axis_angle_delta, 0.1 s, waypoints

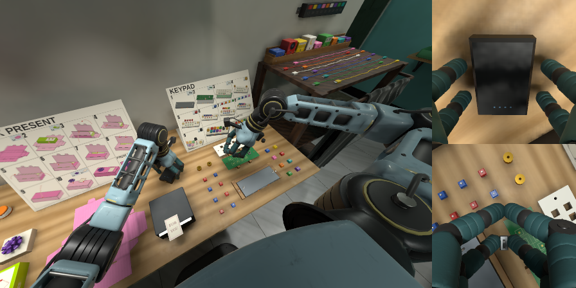R 386 -245 149, 21 38 -90, 87 -49 0, 0, tips 19 -6 130, 19 7 130, -19 10 131, -19 -11 131. L 496 -21 27, 0 0 -100, -72 -69 0, 69, tips 19 42 131, 19 -43 131, -19 -43 131, -19 42 131. Base. Head -29 49. Camera 122 -40 565, 58 -32 -75, -48 -88 0

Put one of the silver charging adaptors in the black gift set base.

right position: 0.0 0.0 0.0; rotation: -0.28 -0.24 -0.93 0.9; thumb: 0.0 0.2 -0.1; index: 0.0 -0.3 -0.2; middle: 0.0 -0.6 -0.3; ring: 0.0 0.7 -0.3
left position: 0.1 0.0 -0.3; rotation: 0.15 0.16 0.98 0.5; gripper: 6.8; thumb: 0.0 0.0 0.0; index: 0.0 0.0 0.0; middle: 0.0 0.0 0.0; ring: 0.0 0.0 0.0
base: 0.0 0.0 0.0
head: 0.5 0.1
